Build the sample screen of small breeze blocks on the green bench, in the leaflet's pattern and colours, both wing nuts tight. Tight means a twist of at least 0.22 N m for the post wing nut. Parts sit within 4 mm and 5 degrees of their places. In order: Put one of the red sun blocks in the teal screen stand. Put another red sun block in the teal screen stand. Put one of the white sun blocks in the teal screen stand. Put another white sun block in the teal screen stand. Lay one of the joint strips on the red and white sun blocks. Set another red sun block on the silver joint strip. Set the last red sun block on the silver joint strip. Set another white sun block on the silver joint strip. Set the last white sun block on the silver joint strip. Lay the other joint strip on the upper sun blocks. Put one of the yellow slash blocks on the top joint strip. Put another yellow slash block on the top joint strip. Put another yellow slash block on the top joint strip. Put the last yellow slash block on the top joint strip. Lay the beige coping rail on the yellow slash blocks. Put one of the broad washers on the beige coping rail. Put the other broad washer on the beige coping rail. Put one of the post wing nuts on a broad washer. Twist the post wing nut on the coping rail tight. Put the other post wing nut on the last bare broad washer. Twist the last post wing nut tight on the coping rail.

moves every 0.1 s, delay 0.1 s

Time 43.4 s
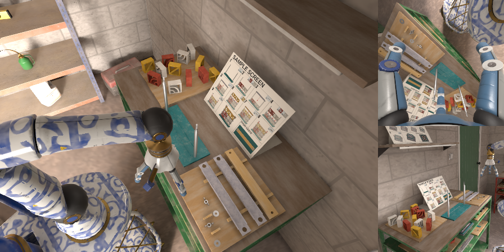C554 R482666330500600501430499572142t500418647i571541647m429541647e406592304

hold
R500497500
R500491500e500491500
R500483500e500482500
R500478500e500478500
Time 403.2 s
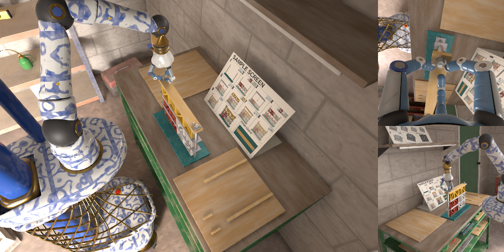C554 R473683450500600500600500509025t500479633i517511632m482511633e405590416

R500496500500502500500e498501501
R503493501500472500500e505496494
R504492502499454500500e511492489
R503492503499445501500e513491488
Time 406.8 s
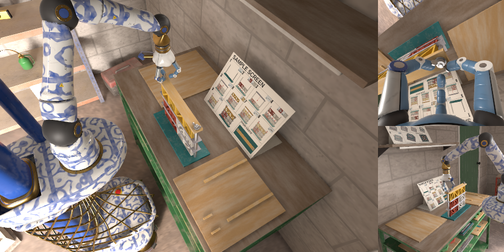C554 R474683452500600500557500582026t500479633i518511633m482511633e410588412

R497500496500557499500e486507511
R497499496500556499500e484508512
R496500498501549500500i500499500e487508510
R497499499501538500500
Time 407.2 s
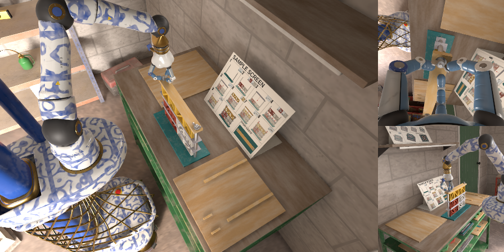C554 R473683450500600500599500511026t500479632i517511632m482511633e405591416

R500496500500507500500
R502494501499474500500
R503492502499454500500t500500501i501500500
R503492503499446500500e511491489
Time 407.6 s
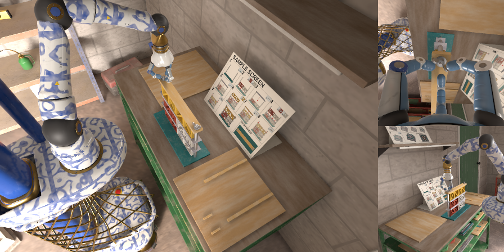C554 R473681450500600500599500517025t500479632i518510632m482511633e404591416

R503493504500443501500e511493490
R502495505500443501500e512494490
R501497505500443500500e511495490
R499499505499443500500
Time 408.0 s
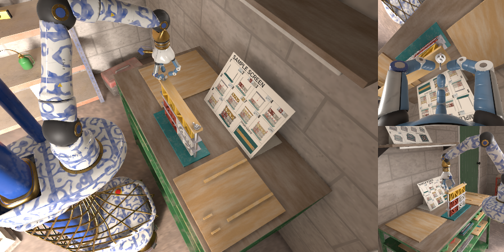C554 R474678452500600500550500586026t500479633i518510632m482511633e409587412

R498500505499443500500
R498500504500443501500
R497499503500443501500e507496492
R496499502500443500500
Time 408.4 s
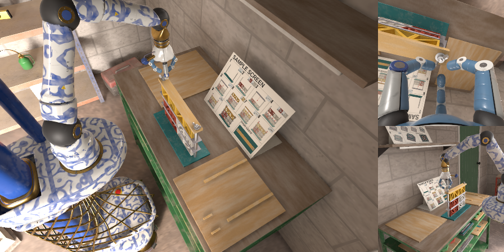C554 R473678454500600500466500594026t500479633i519510632m482511633e414585407

R495500502500443500500
R495500500499443500500
R495500499499443500500
R495501499500444501500e504497493
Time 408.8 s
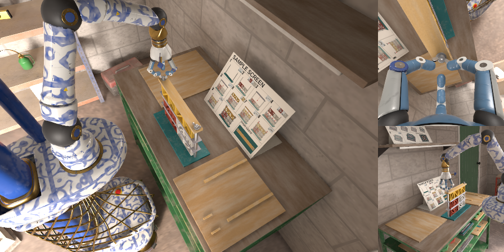C554 R471678455500600500406500533026t500479633i519510632m482511633e417583403

R496504498500450501500
R497508498500462500500
R500510499500494500500
R502509501500526500500
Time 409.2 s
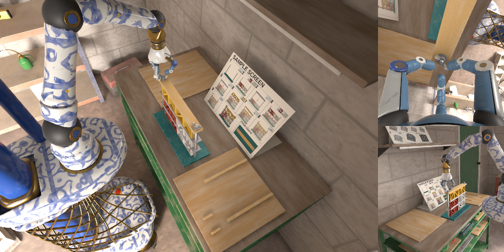C554 R469681454500600500404500471026t500479633i519510632m482511633e419582401

R503506502500545500500
R504502502501554499500e493505511
R505500501501557499500e491505512
R505499500500557500500i499500500e492505511
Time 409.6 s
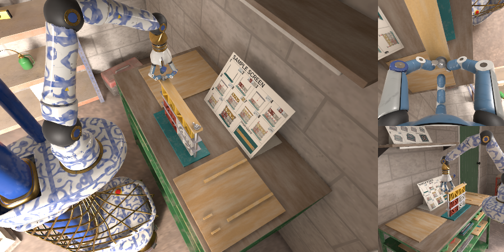C554 R471683455500600500408500540026t500479633i519510633m482511633e417584404

R505500499500558500500t500500499e493505510
R504500498500557499500i498501500e492504509
R503499496500557499500e491504509
R503499496501557500500i498501500e491504509
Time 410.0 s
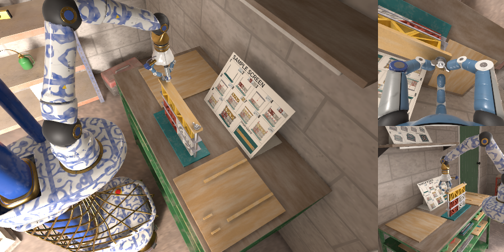C554 R473683454500600500473500596026t500479633i519510633m482511633e414586409

R502500495501557500500e491505509
R501500495500557500500e490505509
R500500495500557499500i498500499e488505510
R499500495500557499500e487506510
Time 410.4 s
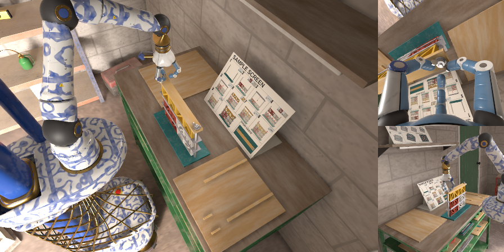C554 R474683452500600500557500582026t500479632i518511633m482511633e410588413

R497499496501557500500e487507510
R497500496501556500500e486508510
R497500497500550500500i500499500
R497500499500540500500
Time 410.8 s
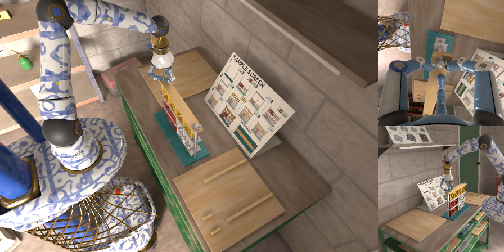C554 R473683450500600501599500511026t500479632i517511632m482511633e404591417

R498500499500523500500
R499499500500508500500i501500500
hold
Rt500500501
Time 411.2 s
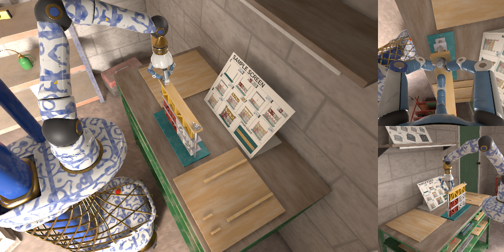C554 R472683450500600501598500481026t500479632i518510632m482511633e402593419

R500499500500497500500
R501497501499482500500
R503494502499466500500e507493493
R504492502500454500500e509491490
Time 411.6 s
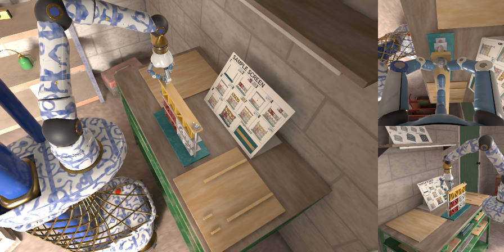C554 R472682450500600500600500500026t500479633i518511632m482511633e402592418

R503492503500446500500e512490487
R502493504499444501500e512492487
R502495505499443501500e512493489
R501497505500443500500e511494490
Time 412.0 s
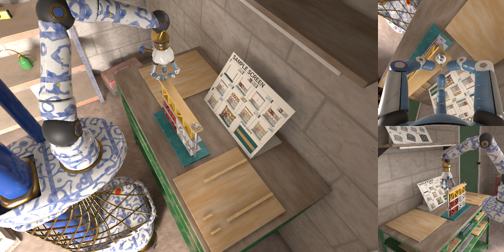C554 R473679452500600500568500573026t500479633i518511632m482511633e407588413

R499499504500443500500e510495490
R498499504500443501500e510495491
R498500504499443501500e509496492
R497500504499443500500e508496491
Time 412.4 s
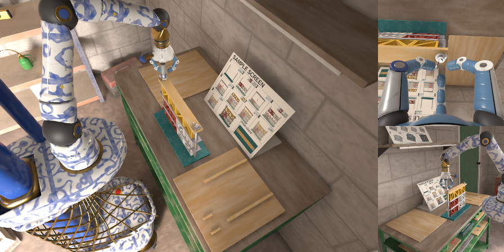C554 R473678454500600500487500599026t500479633i518511632m482511633e412586409

R496500503500443500500e507496490
R495500501500443500500e506495490
R495500500500442500500e506495491
R495500499499443501500
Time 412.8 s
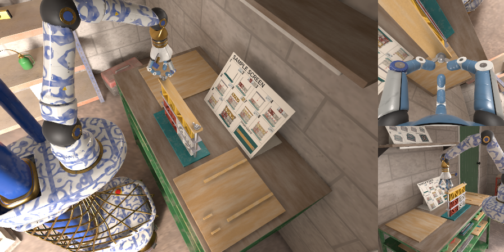C554 R471679455500600500415500553026t500479633i518511632m482511633e415584405

R495500499499444501500
R496504498500450500500
R498508498500462500500
R500510499500494500500
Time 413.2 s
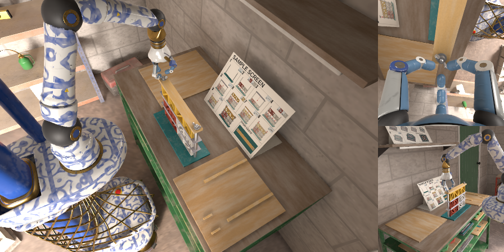C554 R469680454500600500403500477026t500479633i518511632m482511633e418582401

R502510501501526500500e497504509
R503505502501545500500e494505512
R504501502500554500500e493505511
R505500501500558500500e493505510
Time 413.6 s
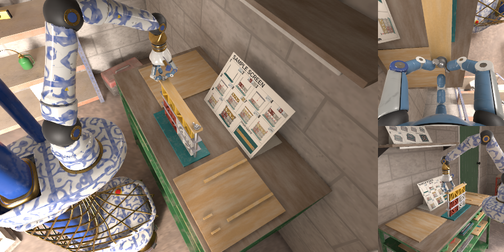C554 R470683455500600500402500519026t500479633i519511633m482511633e418584404

R505500500500557499500i499500500e493505510
R505500499500557499500t500500499e492504509
R504500498501557500500i498500500e492505510
R503500496501557500500
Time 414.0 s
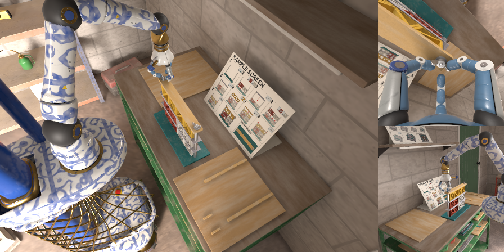C554 R472683454500600500452500588027t500479633i520510633m482511633e415586408

R503500496500558500500
R502500496500557500500
R501500495500557499500e488506510
R499500494500557499500i498501500e486507511
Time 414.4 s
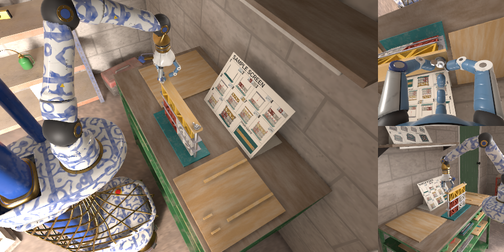C554 R474683453500600500538500593026t500479632i519510633m482511633e411588412

R498499495500557500500i498501499e486507511
R498499496501557500500i500500499e487507511
R497500497501556499500e486508511
R496500497500550499500
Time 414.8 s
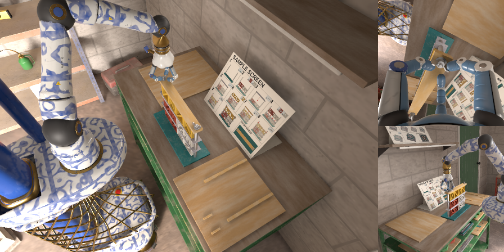C554 R473683450500600501595500531026t500479632i518511632m482511633e405591417

R497499498500538500500
R500496500500506500500i500500501
R502493502499474500500
R503492502499455501500t500499501e510491490
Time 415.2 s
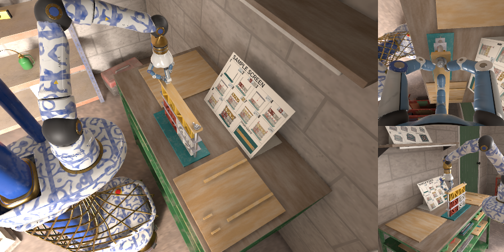C554 R472682450501600500600499500026t500479632i518511633m482511633e402593419

R503493503500446501500e512491489
R503494504500443500500e512491487
R502494504499443500500t500501500e512492488
R501496505499443500500t500501500e512494490
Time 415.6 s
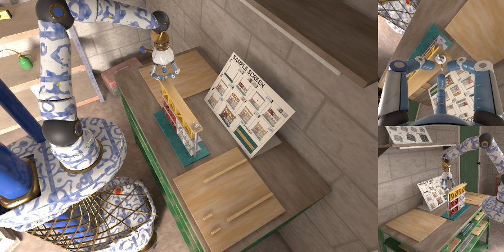C554 R473679452500600500568500573026t500478633i518511633m482511633e406589414

R500499505500443501500e511495491
R498500505500443501500e510495491
R497500504500443500500e509495491
R497500503500443500500e508495491
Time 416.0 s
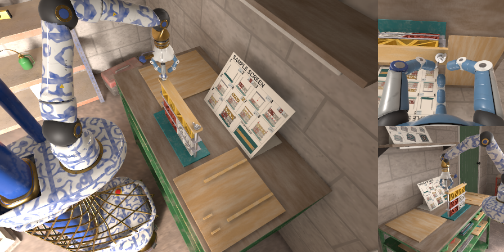C554 R473679454500600500487500599026t500479633i518511633m482511633e411586410

R496500503499443500500
R495500502499443500500
R495499500500444501500
R495500499500444501500e505496491
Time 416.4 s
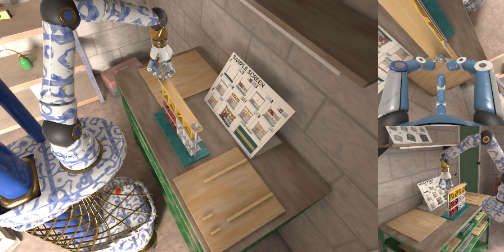C554 R471679455500600500415500553026t500479633i518511633m482511633e415584405

R496501499500444500500e504497492
R496504498500450500500e505498493
R497507497499459500500
R499505498500477500500
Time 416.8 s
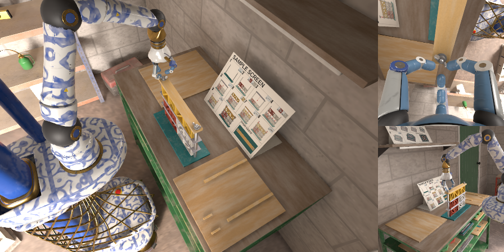C554 R469680454500600500403500477026t500479633i518511633m482511633e417583402

R500502500500493500500
hold
hold
R501504500500517500500
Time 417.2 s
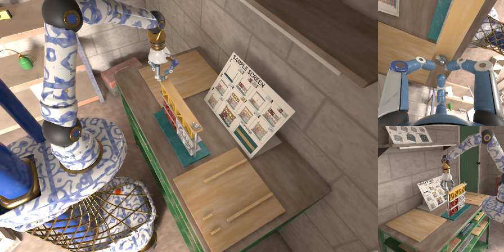C554 R469681454500600500407500464026t500479633i518511633m482511633e418583401

R502508501501535500500
R503506502501547500500
R504502502500554500500e493505512
R505499501500557500500e491506513
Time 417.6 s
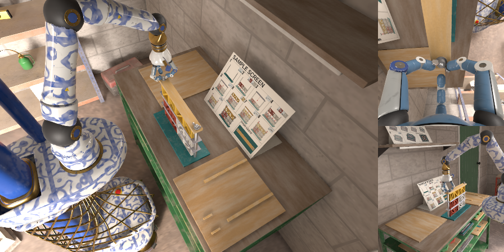C554 R470683454500600500402500519026t500479633i518511633m482511633e418584404

R505500500500557499500e492505511
R505500499500558499500i499500499e492505510
R504500498501558500500t500499499e492505510
R503500497501557500500e491505509
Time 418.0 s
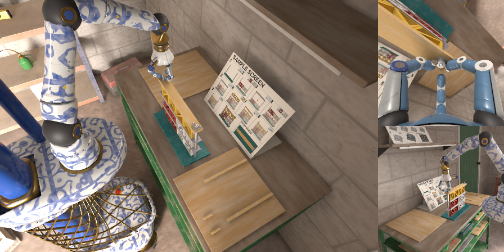C554 R472683454500600500453500588026t500479633i519510633m482511633e414586409

R503500496500557500500
R502499495500557500500i499501499
R501499495500557499500i499501499e488505510
R499500495500557499500t500501500e486507512
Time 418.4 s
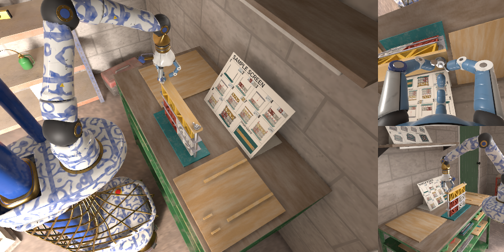C554 R474683453500600500537500593027t500478632i519511632m482511633e411588413

R498500495501557499500e487507511
R498499495501557500500e487508511
R497500496500556500500i500499501
R497500498500550500500
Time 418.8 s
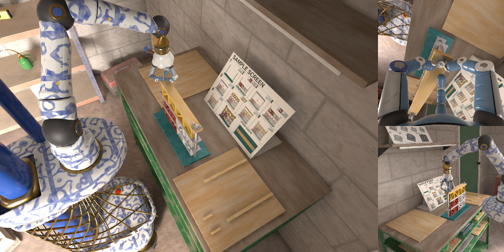C554 R473683450500600501595500530026t500479632i518511632m482511633e404592418

R497499499500538500500
R499497500500507500500
R502494501500474500500e504494493
R504492502500454500500e509491490
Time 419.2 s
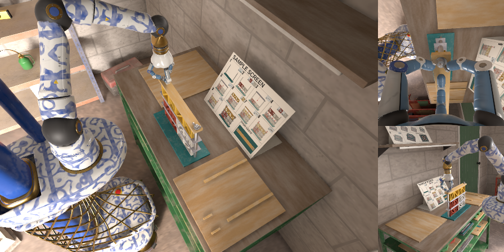C554 R472682450500600500600500500026t500479633i518510633m482511633e401593420

R504491504499446500500e512490487
R503493504499443500500e513490487
R501495504499443501500e512492488
R500497505500443501500e511493489
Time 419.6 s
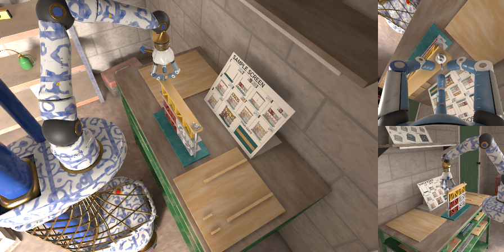C554 R474679452500600500568500573026t500479633i518510633m482511633e406589415

R499499505500443500500
R498500505500443500500
R498500504499444500500
R497500503499443500500e507496492
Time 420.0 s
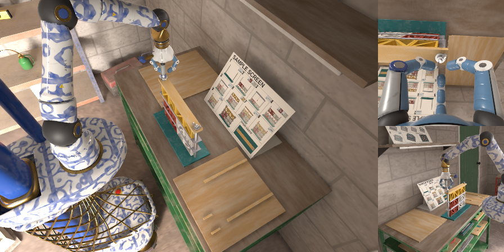C554 R473679454500600500487500599026t500479633i518510633m482511633e411586410

R496499503500443501500
R495500502500443501500
R495500500500443500500e505495491
R495500499500443500500e504496492
